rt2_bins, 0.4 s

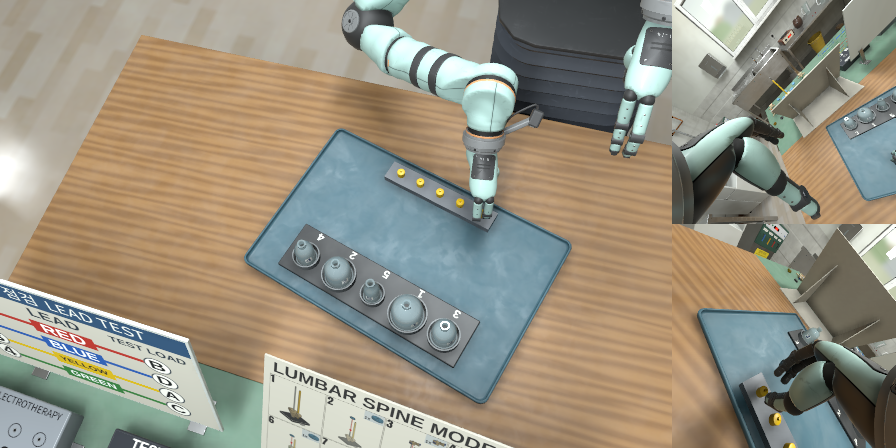R 468 -114 62, 0 0 -100, 100 8 0, 22, tips 13 22 105, 20 57 105, 5 57 106. L 495 24 415, 0 0 -100, -100 0 0, 81, tips 13 10 103, 18 -89 104, 3 -90 105. Camera 991 -110 1103, -37 -21 -90, -26 96 -11

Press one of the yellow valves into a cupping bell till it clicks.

0 128 128 113 128 128 128 187 128 128 128 128 128 128 128 128 128 128 128 128 128 128 128 0 128 128 128 128 128 128 128 128 128
